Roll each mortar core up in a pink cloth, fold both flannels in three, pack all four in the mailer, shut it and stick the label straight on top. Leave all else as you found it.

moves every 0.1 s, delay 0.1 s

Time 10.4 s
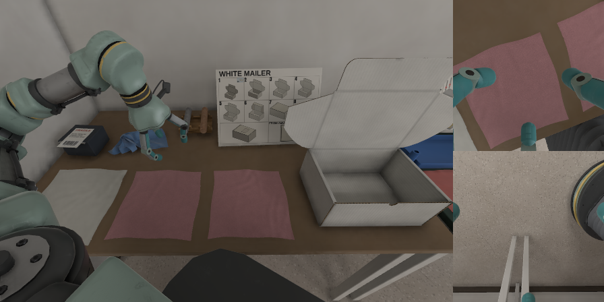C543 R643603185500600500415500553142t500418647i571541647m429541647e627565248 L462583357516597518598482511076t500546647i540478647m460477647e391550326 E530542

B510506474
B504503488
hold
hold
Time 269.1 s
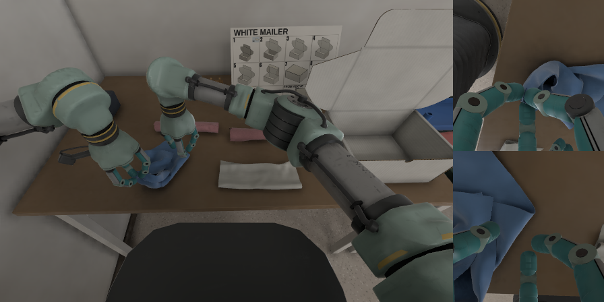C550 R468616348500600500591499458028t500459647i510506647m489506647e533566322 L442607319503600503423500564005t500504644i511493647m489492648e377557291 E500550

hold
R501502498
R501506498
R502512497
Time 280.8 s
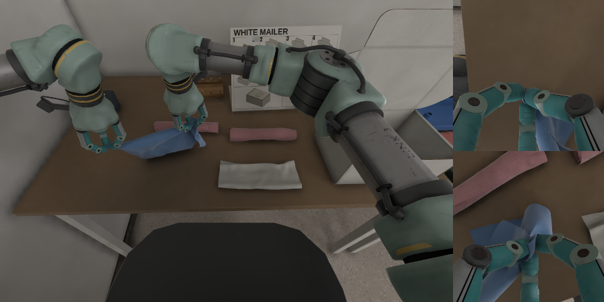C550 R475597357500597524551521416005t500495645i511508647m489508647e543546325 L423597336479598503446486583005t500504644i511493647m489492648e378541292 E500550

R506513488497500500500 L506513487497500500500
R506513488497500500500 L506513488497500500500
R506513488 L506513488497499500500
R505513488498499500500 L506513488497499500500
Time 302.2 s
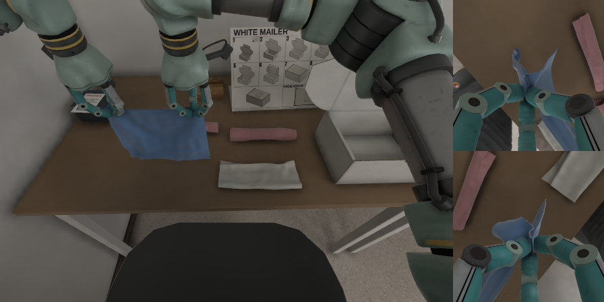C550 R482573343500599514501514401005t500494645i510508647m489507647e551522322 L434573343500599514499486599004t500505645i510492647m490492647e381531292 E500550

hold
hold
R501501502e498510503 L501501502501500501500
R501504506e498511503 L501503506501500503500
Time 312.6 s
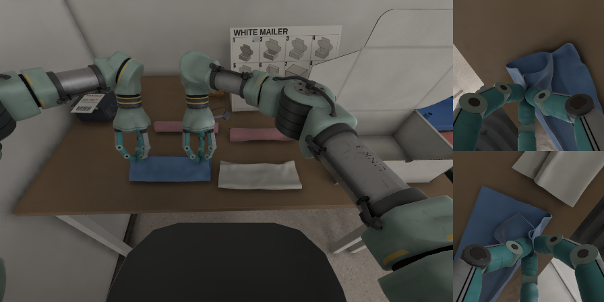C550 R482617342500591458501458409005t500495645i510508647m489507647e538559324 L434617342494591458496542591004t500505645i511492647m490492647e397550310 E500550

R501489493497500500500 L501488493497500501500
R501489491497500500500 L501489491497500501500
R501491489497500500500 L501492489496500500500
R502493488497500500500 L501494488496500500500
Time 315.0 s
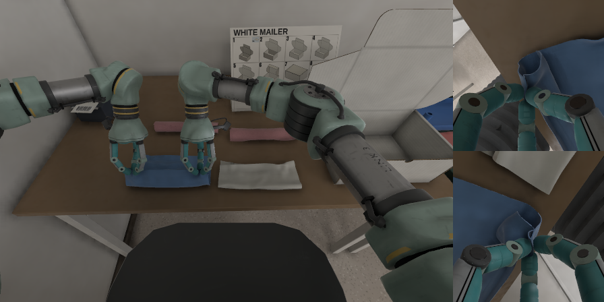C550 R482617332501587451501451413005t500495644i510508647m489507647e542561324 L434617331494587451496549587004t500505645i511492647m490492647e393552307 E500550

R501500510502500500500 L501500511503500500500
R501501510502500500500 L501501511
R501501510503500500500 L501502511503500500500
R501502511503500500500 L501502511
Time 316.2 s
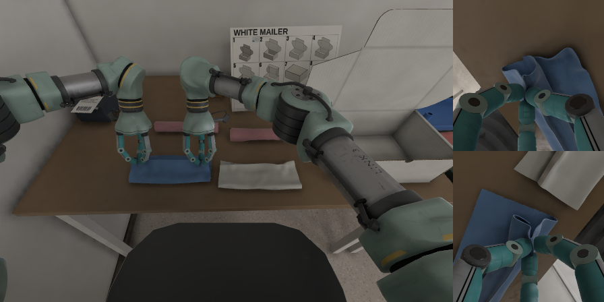C550 R482620342501591458501458409005t500495644i510508647m489507647e537562323 L434620342494590458496542591004t500505645i511492647m490492647e398552310 E500550

hold
R501499500501500500500 L501499500501500500500
R501500502502500500500 L501499502502500499500
R501500505503500500500 L501500505
R501501506503500500500 L501501507503500498500
R501501507503500501500 L501501508503501498500
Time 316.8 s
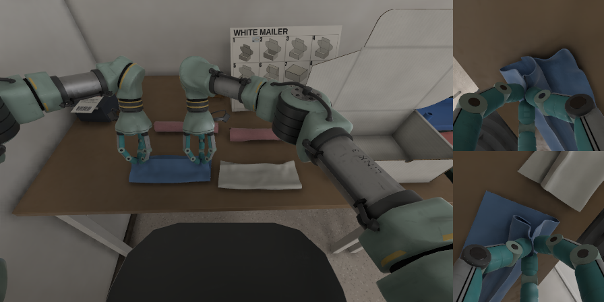C550 R482620343501591459501459409005t500495644i510508647m489507647e537562323 L434620343495591459496541591004t500505645i511492647m490492647e398552310 E500550

R502502508503500501500 L501501508504501498500
R502502508504500500500 L500502508504500499500
R502502508504500500500 L501503508504500499500
R501502507504500500500 L501503507504500500500
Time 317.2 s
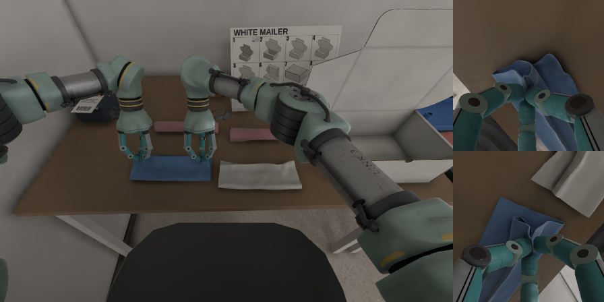C550 R482621347500593463501463407005t500495644i510508647m489507647e536562323 L434621346497593463498537593004t500505645i511492647m490492647e398553310 E500550

R501503507504500500500 L501503507504500500500
R501504506504500500500 L501503507504500500500
R501504506504500500500 L501504507504500500500
R501505506504500500500 L501505507504500500500
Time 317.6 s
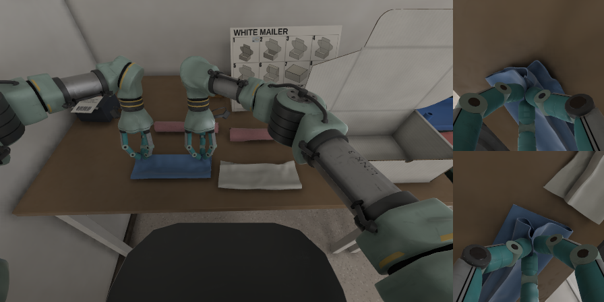C550 R482623350501594467501467406005t500495644i510508647m489507647e535563323 L434623349497594467498533594004t500505645i511492647m490492647e398554310 E500550

R501505506504500500500 L501505506504500500500
R501505506504500500500 L500505506504500500500
R501505505504500501500 L500505505504500500500
R502504504 L500504504
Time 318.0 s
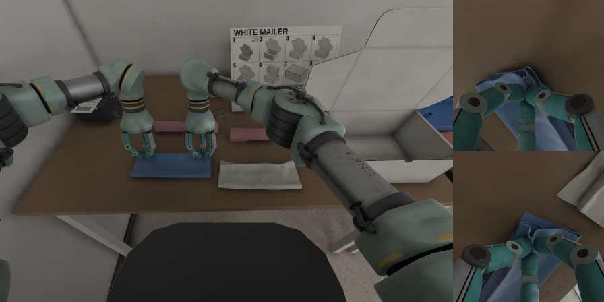C550 R481625353501596471501471404005t500495644i510508647m489507647e534564322 L434625352497596471498529596004t500505645i511492647m490492647e399555310 E500550

R502504502503500500500 L501503503502500500500
hold
R501500499501500500500
hold
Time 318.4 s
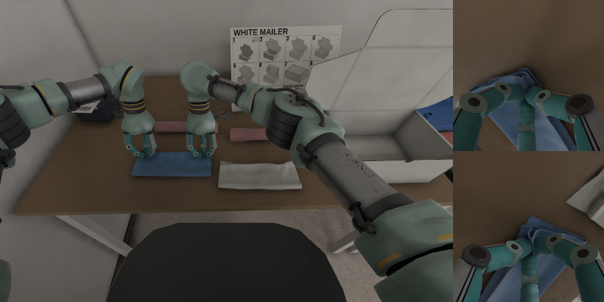C550 R481627354500597474501474403005t500495644i510508647m489507647e534565322 L434627354497596474498526596004t500505645i511492647m490492647e399557310 E500550

hold
hold
Rt500484502i507501499m494502499 L501500499t500515501i506498499m493499499
R501499499t500472502i517506499m485507499 L501500500t500527501i515494499m484494499
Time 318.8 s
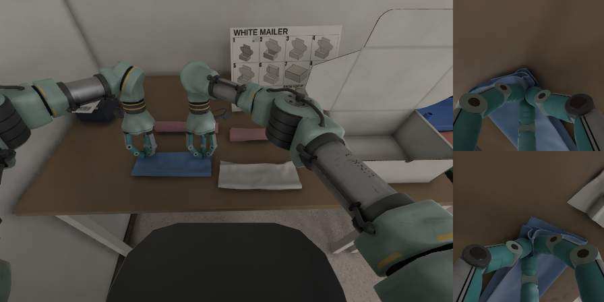C550 R481627355500597474501474403005t500494644i510508647m489507647e534565322 L434627354497596474498526597005t500505645i511492647m490492647e399557310 E500550

Ri516507499m485508499 Lt500526501i515493499m484492499
R501499500t500490500i509505500m491505500 L501498500t500511500i509495500m491494500
R502498500t500501500i502502501 L501498500t500500501m497498501
R502498500m500500501 L501497500t500497501
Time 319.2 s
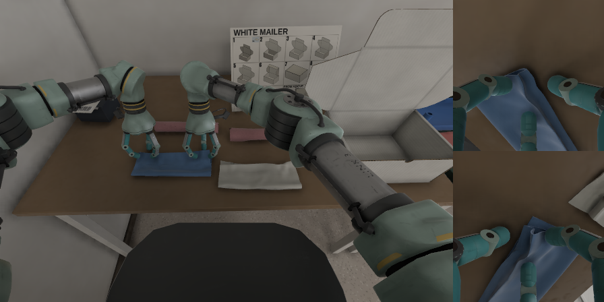C550 R481627355500597474501474403042t500470646i525514646m475514646e533565322 L434627354497596474498526597042t500531646i524486646m475486646e399557311 E500550

R502496500 L501496500
R501495499 L501495500
R501492499 L501492500
R501490498 L501490499
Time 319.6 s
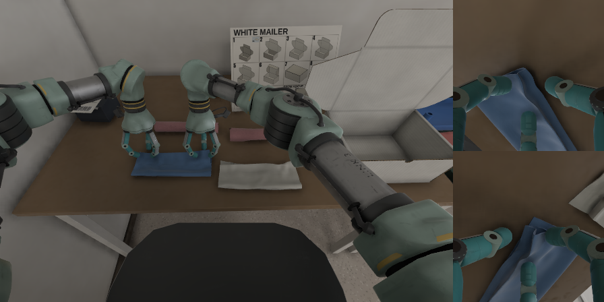C550 R481627355500597474501474403040t500472646i524514647m475514647e533564322 L434627355497596474498526597040t500528647i525486646m475486647e399556311 E500550

R501487498502502499500 L500486498502500500500
R501485496504505499500 L499483496505501500500
R500480495507510498500 L498476495508501500500
R500476493508514497500 L497470493510500500500
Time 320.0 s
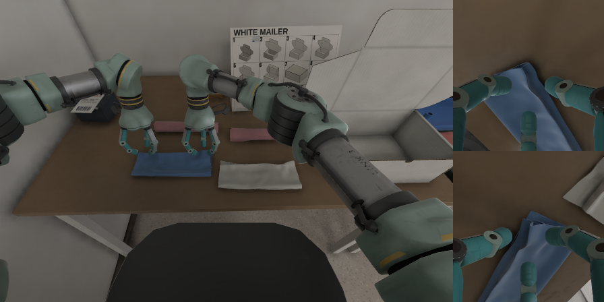C550 R481623355500597477497477403040t500472646i524514647m476514647e535562323 L434622355497597477498523597040t500528647i525486646m475486647e398554310 E500550

R499478492508517497500e514478504 L497466493511499501500
R498482492507519497500e508480503 L496466493510499501500
R497487493506521497500 L494469493510498501500
R496490493505522498500 L493471493509497501500
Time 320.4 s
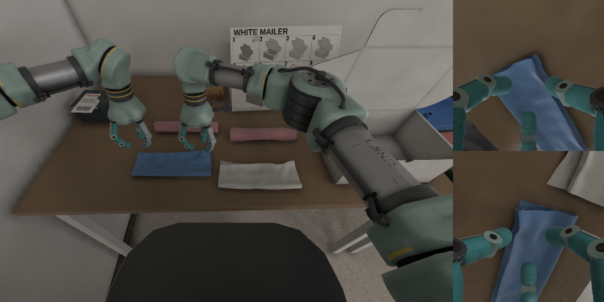C550 R480616353500599487476487404040t500472646i524514647m476514647e541555325 L432611353496599490498510599040t500528647i525486646m475486647e391549305 E500550

R496492493505522498500 L492472494508495501500
R496492493505521498500 L492474494507495501500
R495493494504521498500 L493475494507494501500
R495494494503522499500 L493477494507494502500
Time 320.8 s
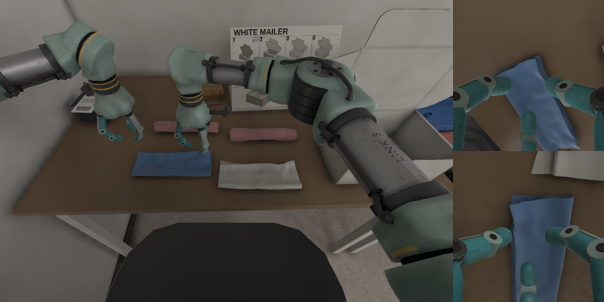C550 R479613352500600493451494413040t500472646i524514647m476514647e542550325 L429602352495600500492500600040t500528647i525486646m475486647e385544300 E500550

R495495494503522499500 L494478495506494502500
R496496495502522499500 L494480495505494501500
R496497495502522499500 L495481495505494501500
R496498495501522500500 L496483495505494501500
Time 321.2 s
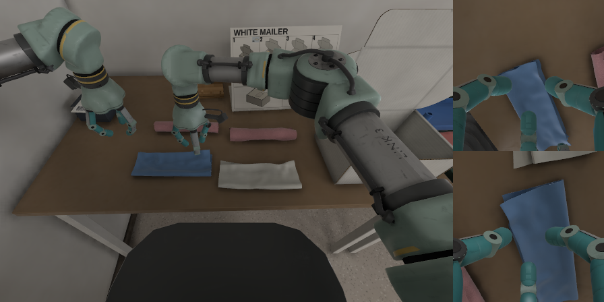C550 R476612350500600496430497429040t500472646i524514647m476514647e541546325 L426595350493600507485492599040t500528647i525486646m475486647e382541296 E500550

R496499495501522500500 L497484495505494501500
R496499495501522500500 L497484495504495501500
R496499495501522500500 L498485495504495501500
R496500495501522500500 L498486496504495500500
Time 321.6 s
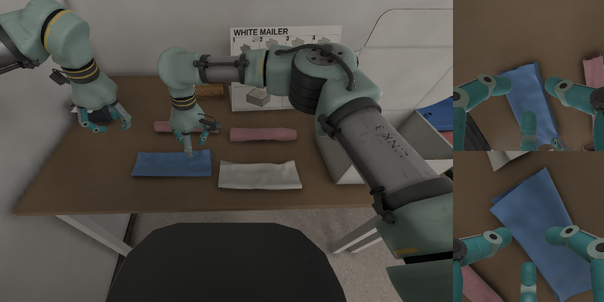C550 R475612349500600497413499451040t500472646i524514647m476514647e540543324 L425590349492599512478486597040t500528647i525486646m475486647e380539293 E500550

R496501495501522500500 L498487496504495500500
R496501495501522499500 L498488496503495500500
R496502496501522499500 L499489496502495501500
R496503496501521499500 L500490496502495500500
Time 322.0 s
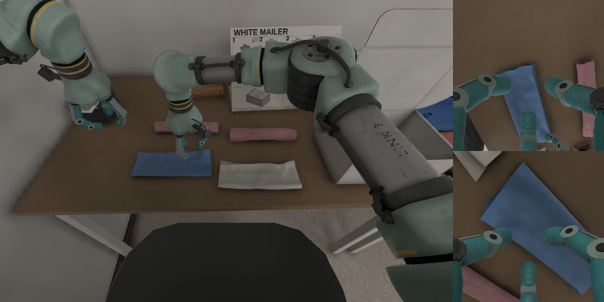C550 R473613348500600499403500476040t500472646i524514647m476514647e539541324 L424586348491598516472482594040t500528647i525486646m475486647e378537291 E500550

R497503496501518500500 L500492497502495500500
R498502497501514500500 L500494498
L501496498
R501499499501504500500
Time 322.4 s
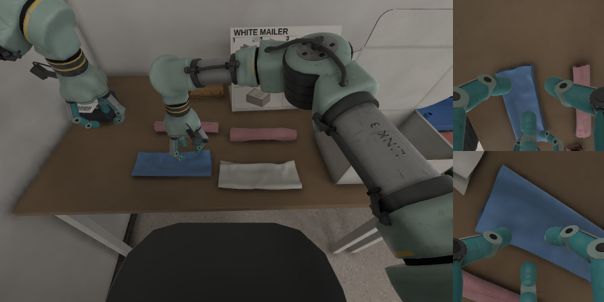C550 R472614347500600500400500497040t500472646i524514647m476514647e537540323 L423583348490598517467480592040t500528647i525486646m475486647e378536291 E500550

R501499499
hold
hold
Rt500487500i493496501m508496500
Rt500486500i494497501m506497501
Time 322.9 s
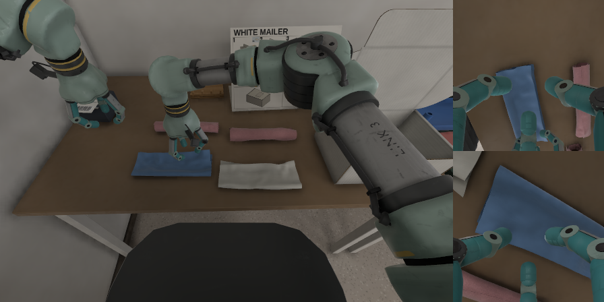C550 R471614347500600500400500499040t500472646i524514647m476514647e536539323 L423583347490598517467480592040t500528647i525486646m475486647e378536291 E500550

Rt500485500i494497501m506497501
Rt500491500i493496500m506496500
Ri493496499m507495499
Ri493496499m507496499
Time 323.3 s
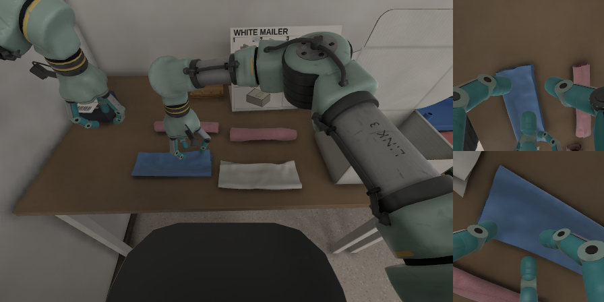C550 R471614347500600500400500499041t500455647i517510648m483510648e536540323 L423583347490598517467480592040t500528647i525486646m475486647e378536291 E500550

hold
hold
hold
R501502498
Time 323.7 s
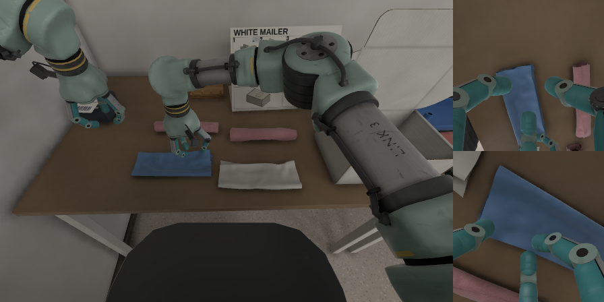C550 R471614347500600500400500499032t500453647i511506647m489506647e536540323 L423583347490598517467480592040t500528647i525486646m475486647e378536291 E500550

R501507498
R501513497
R501517497e497511500
R501520497
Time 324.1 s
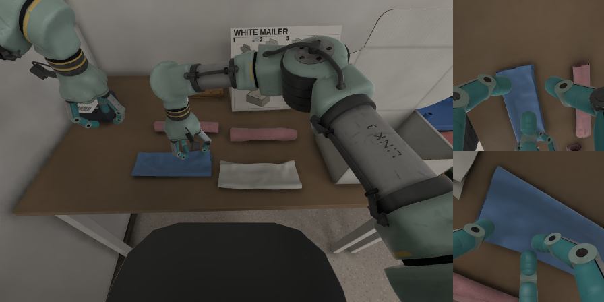C550 R471618347500600500400500499031t500453647i511506647m490506647e536541323 L423583347490598517467480592040t500528647i525486646m475486647e378536291 E500550

R501520498
R501518498
R501514498
R501511498
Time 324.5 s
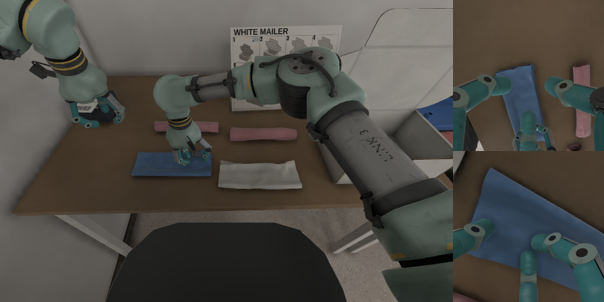C550 R471625346500600500400500499031t500453647i511506647m490506647e535545324 L423583347490598517467480592040t500528647i525486646m475486647e378536291 E500550

R501507499
R501505499
R501504499
R501503499
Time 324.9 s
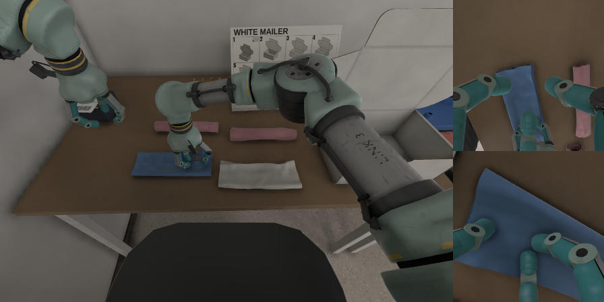C550 R471628346500600500400500499031t500453647i511506647m490506647e535548324 L423583347490598517467480592040t500528647i525486646m475486647e378536291 E500550

R501502499
hold
hold
Rt500513501
Rt500507504
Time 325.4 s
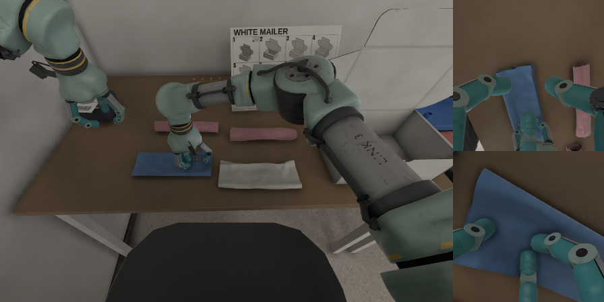C550 R471628346500600500400500499031t500454647i510506647m490506647e535548324 L423583347490598517467480592040t500528647i525486646m475486647e378536291 E500550

Rt500509503
Rt500512501
Rt500515499
Rt500515499
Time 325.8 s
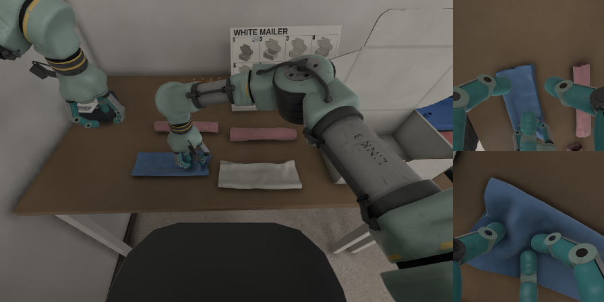C550 R471628347501600501400501499022t500467650i510506647m490506647e535548324 L423583348490598517467480592040t500528647i525486646m475486647e378536291 E500550

Rt500515498
Rt500515497
Rt500515496
Rt500515496
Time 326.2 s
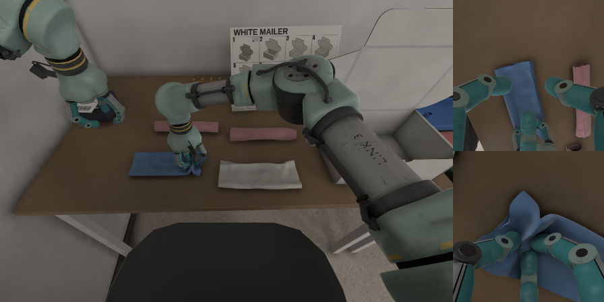C550 R471628346501600500400501499010t500485647i510506647m490507647e535548324 L423583348490598517467480592040t500528647i525486646m475486647e378536291 E500550

Rt500512496
hold
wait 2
R500498498
R500494498
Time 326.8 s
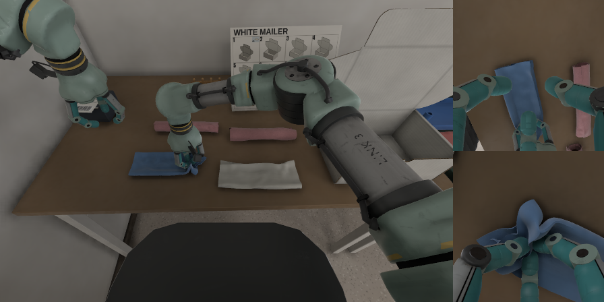C550 R471628346500600501400500499005t500493646i510507647m490508647e535548324 L423583347490598517467480592040t500528647i525486646m475486647e378536291 E500550

R499488498
R499483498
R499480498
R499479499
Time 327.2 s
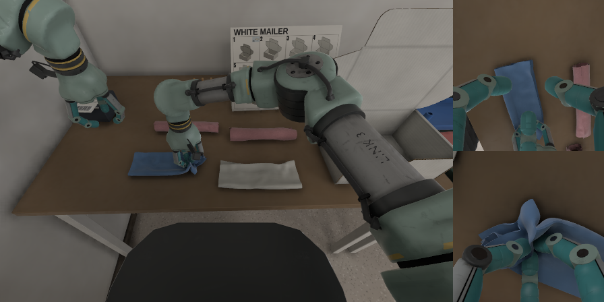C550 R471626346500600500400500499005t500495645i511508647m490508647e535546323 L423583347490598517467480592040t500528647i525486646m475486647e378536291 E500550

R499479499
R499479499
R498478499
R498477499
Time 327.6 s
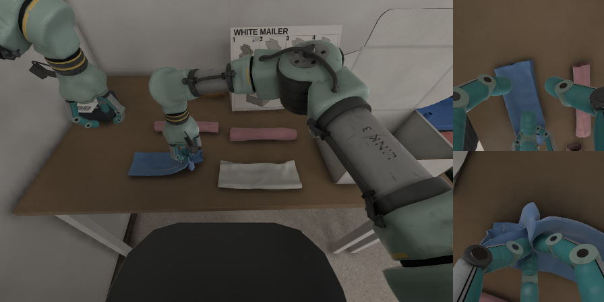C550 R470619346500600500400500499005t500495645i511508647m490508647e535542323 L423583347490598517467480592040t500528647i525486646m475486647e378536291 E500550

R498474499
R497471499501500500500
R497469499
R497469499502500500500
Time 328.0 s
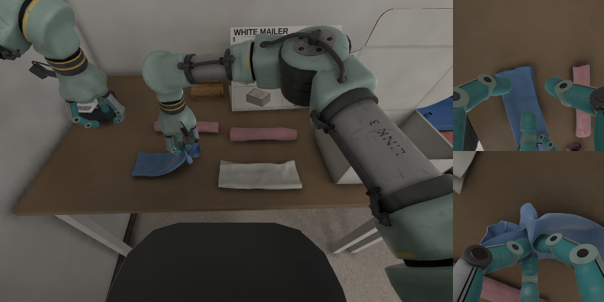C550 R469610346500600501400500499005t500495645i511508647m490508647e534537322 L423583347490598517467480592040t500528647i525486646m475486647e378536291 E500550

R497469499502500500500
R498469499503500500500
R499469500
R500469500503500500500e497480494
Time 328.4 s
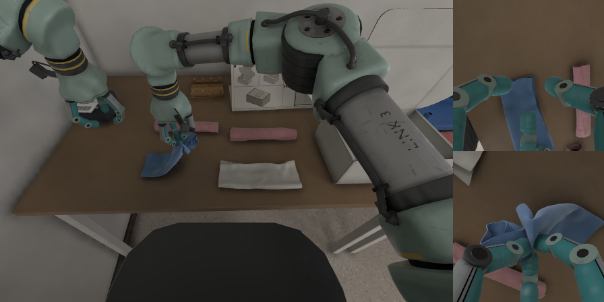C550 R468600346500600503400500499005t500495645i511508647m490508647e533530321 L423583347490598517467480592040t500528647i525486646m475486647e378536291 E500550

R502469500
R504469499503500500500
R507470499503500500500
R509470500503500500500
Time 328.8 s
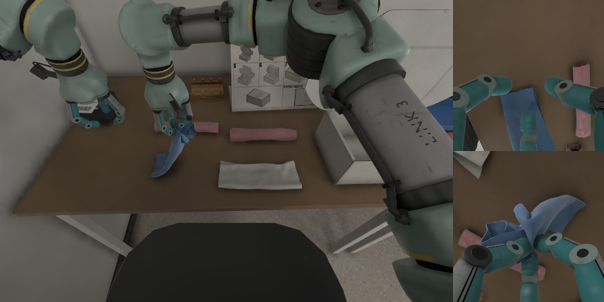C550 R468590347500600506400500499005t500495645i511508647m490508647e534523319 L423583347490598517467480592040t500528647i525486646m475486647e378536291 E500550

R511471500503500500500
R513472500503500500500
R515472500503500500500
R515473500503500500500
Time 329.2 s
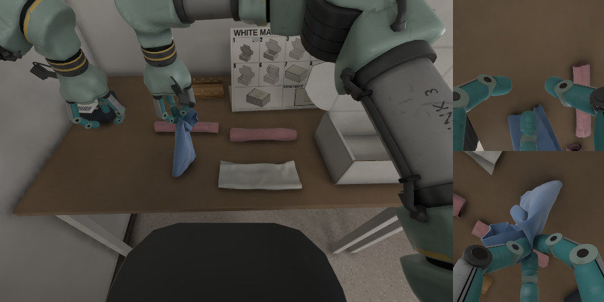C550 R471580347500599510400500499005t500495645i511508647m490508647e537516317 L423583347490598517467480592040t500528647i525486646m475486647e378536291 E500550

R513477500
R511483500502500500500
R507490499
R504495499
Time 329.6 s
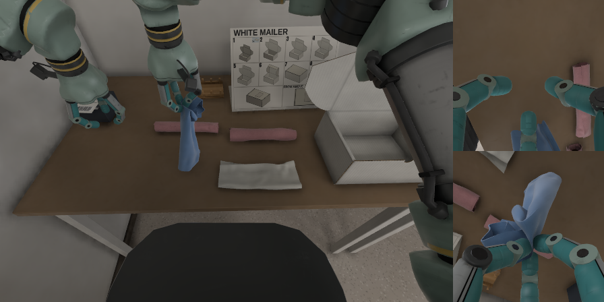C550 R475572348500599513400500499005t500495645i511508647m490508647e541510316 L423583347490598517467480592040t500528647i525486646m475486647e378536291 E500550

hold
hold
hold
hold
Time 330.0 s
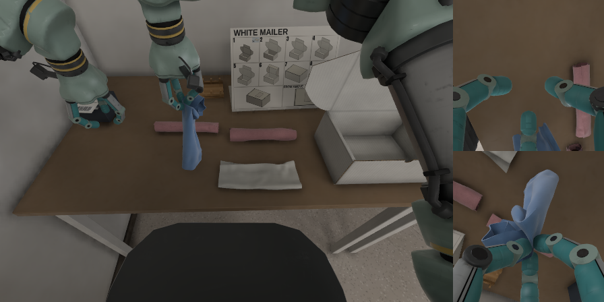C550 R476571348500599514400500499005t500495645i511508647m490508647e542510315 L423583347490598517467480592040t500528647i525486646m475486647e378536291 E500550

hold
hold
hold
hold
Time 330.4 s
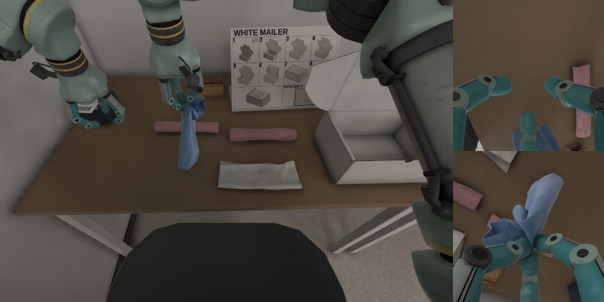C550 R476571348500599514400501499005t500495645i511508647m490508647e542510315 L423583347490598517467480592040t500528647i525486646m475486647e378536291 E500550

hold
hold
hold
hold
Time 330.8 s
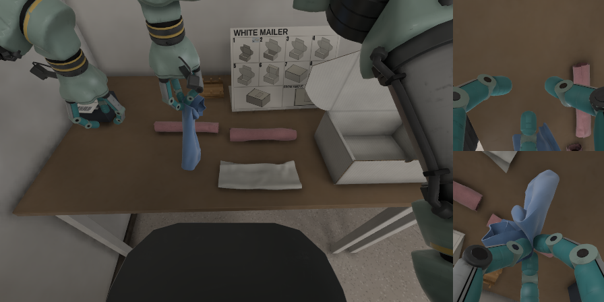C550 R476571348500599514400501499005t500495645i511508647m490508647e542510315 L423583347490598517467480592040t500528647i525486646m475486647e378536291 E500550

hold
hold
hold
hold
